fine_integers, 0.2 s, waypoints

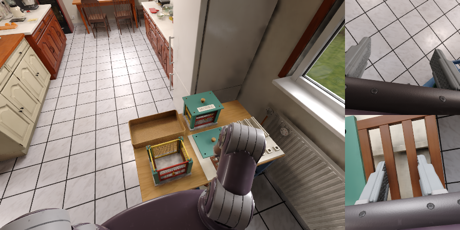R 318 -497 836, 1 -52 -85, -100 -2 0, 46. L 132 437 1121, 47 49 -73, 72 -69 0, 94. Base. Camera 16 -24 1778, 63 -19 -75, -29 -96 0
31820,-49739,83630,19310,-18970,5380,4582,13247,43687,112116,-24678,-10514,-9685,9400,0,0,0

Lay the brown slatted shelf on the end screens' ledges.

32350,-47831,93185,19242,-19118,5327,3645,13164,43757,112106,-24746,-10427,-9733,9400,-2,13,4
